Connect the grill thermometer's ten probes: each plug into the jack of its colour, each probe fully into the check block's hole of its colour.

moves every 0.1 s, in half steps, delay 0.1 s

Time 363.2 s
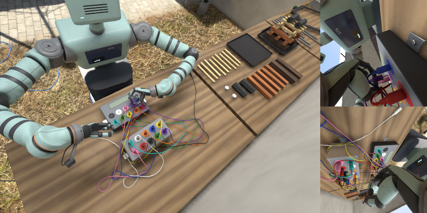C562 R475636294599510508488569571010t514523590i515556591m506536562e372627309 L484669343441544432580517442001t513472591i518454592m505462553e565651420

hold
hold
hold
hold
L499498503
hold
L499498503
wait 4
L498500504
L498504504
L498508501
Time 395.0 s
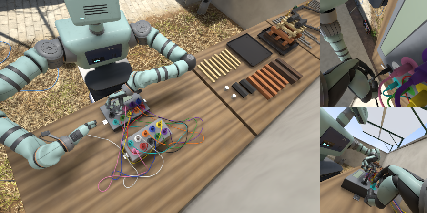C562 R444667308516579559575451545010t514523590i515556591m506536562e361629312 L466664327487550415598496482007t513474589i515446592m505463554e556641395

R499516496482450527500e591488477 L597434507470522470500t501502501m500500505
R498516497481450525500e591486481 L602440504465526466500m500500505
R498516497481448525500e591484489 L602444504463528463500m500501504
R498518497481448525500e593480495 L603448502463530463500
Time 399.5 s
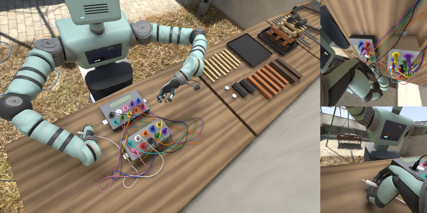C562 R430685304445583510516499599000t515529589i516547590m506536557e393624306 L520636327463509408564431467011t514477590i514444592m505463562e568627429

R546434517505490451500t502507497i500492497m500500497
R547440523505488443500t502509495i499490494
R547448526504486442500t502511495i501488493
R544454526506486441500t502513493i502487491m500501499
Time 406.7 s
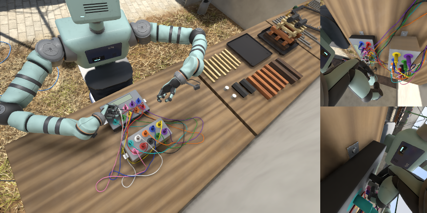C562 R472676333585545526468506595000t512531589i515548592m506538553e372646308 L520636327463509408564431467011t514477590i514444592m505463562e568627429

R498498501t502492503i499507500m500499507
R498484501t502492503i499508500m500500506
R498464501t501493501i499507500m499500507
R494440502t500498500
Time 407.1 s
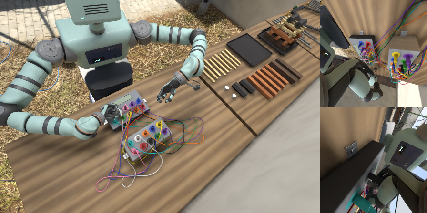C562 R472675332585545526468506595008t514525591i515554592m506537560e371645308 L520636327463510408564431467011t514477590i514444592m505463562e568627429

R486426500t500500499i500501500m500500502e491460501
R466426492i500498500m500500499
R449432486502500499500
R461444488
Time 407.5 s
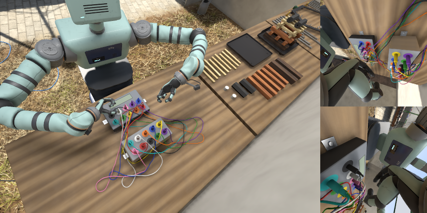C562 R468660331585545526468506595012t514523591i514557592m505536564e367636309 L521636327463509408564430467011t514477590i514444592m505463562e568627429

R479458495
R493478500
R499492503
hold
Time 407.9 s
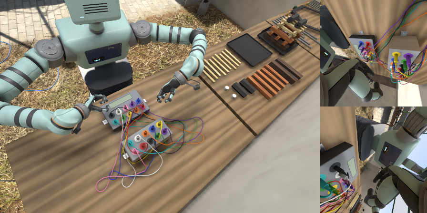C562 R462651330586545526468506595011t514523590i514556592m505536563e363632311 L520636327463509408564430467011t514477590i514444592m505463562e568627429

R498498501
hold
hold
hold
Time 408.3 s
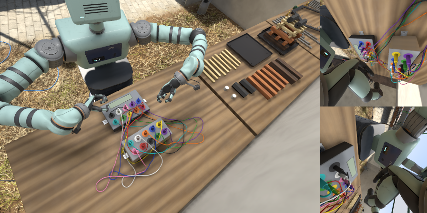C562 R462651330586545526468505595011t514523590i514556592m505536563e363632311 L520636327463509408564430467011t514477590i514444592m505463562e568627429

hold
hold
hold
hold
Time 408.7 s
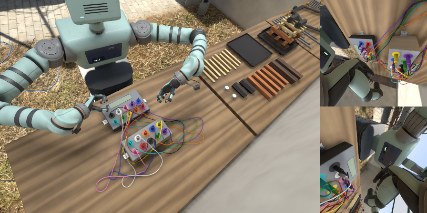C562 R462651330586545526468505595011t514523590i514556592m505536563e363632311 L520636327463509408564430467011t514477590i514444592m505463562e568627429

hold
hold
hold
hold
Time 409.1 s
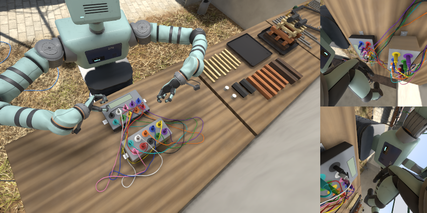C562 R462651330586545526468505595011t514523590i514556592m505536563e363632311 L520636327463509408564430467011t514477590i514444592m505463562e568627429

done
